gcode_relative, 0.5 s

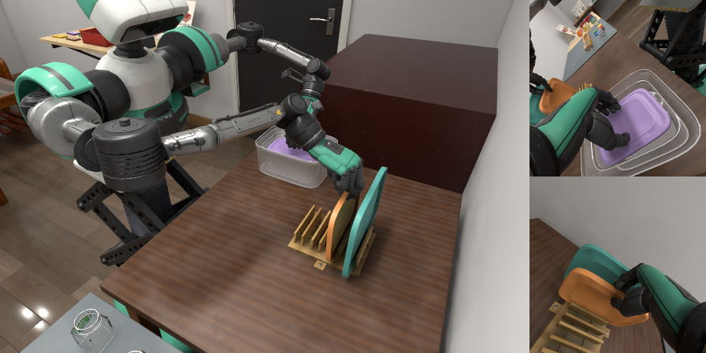R 608 44 964, 21 0 -98, 98 0 21, 0, tips 15 39 124, 24 55 125, 6 52 124, -10 40 59, -21 40 53. L 367 303 907, 0 0 -100, 2 100 0, 49, tips 15 -15 124, 21 -79 125, 5 -79 125, -12 -80 122, -28 -82 110. Base. Camera 740 -557 1427, -40 71 -58, 87 49 0

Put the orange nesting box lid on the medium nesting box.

T1 G91 G1 X-13.6 Y0.1 Z43.9 A0.3 B9.1 C0.2 S0.0
T1 M100 (index) -0.2 1.3 0.5
T1 M100 (ring) -0.4 0.8 -1.0
T1 M100 (little) -0.4 0.8 -1.2
T2 G91 G1 X0.2 Y0.0 Z-5.5 A0.0 B0.0 C0.0 S50.0
